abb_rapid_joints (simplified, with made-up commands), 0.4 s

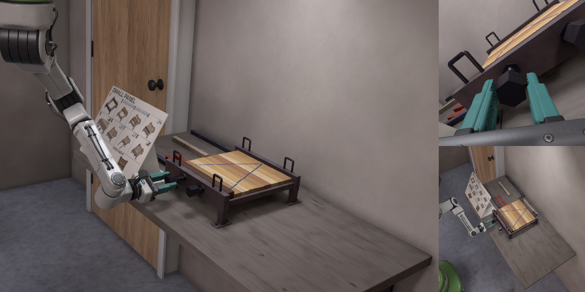R joints -53 58 146 100 58 -84 78, 801 25 85, 100 0 0, 0 -91 -43, 39. Torso joints 600. Base. Camera -132 -1337 842, 60 72 -35, 78 -61 8
MoveAbsJ [-53.4,58.3,145.8,100.4,57.6,-84.4,78.3], v10, fine, tool0;
g_MoveTo 39.5;
Set_torso [599.6];
Set_base [0.0,0.0,0.0];

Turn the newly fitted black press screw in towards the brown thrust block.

MoveAbsJ [-53.3,58.3,145.7,100.4,57.5,-84.4,78.4], v10, fine, tool0;
g_MoveTo 0.5;
Set_base [-0.1,-0.1,0.0];
